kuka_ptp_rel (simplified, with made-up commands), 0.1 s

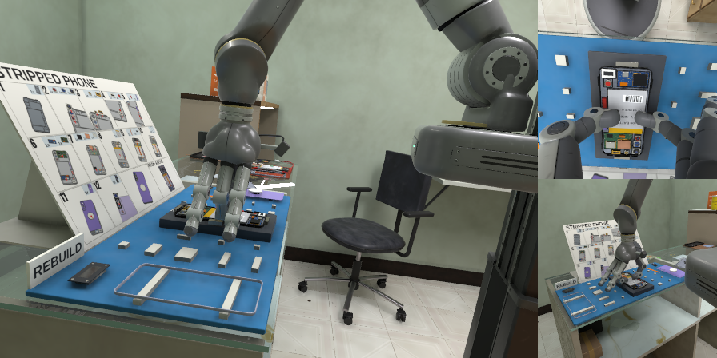R joints -10 35 18 120 -31 33 -68, 472 200 34, 1 0 -100, -27 96 0, 20, tips 0 -23 156, 30 123 158, 0 21 158, -30 124 157. Torso joints 907. Base. Camera 192 749 240, 34 -92 -21, -93 -37 10

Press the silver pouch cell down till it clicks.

GRIP(5.2)
SET_index({index_x 0.0, index_y -2.1, index_z 2.1})
SET_ring({ring_x 0.0, ring_y -2.5, ring_z 1.5})
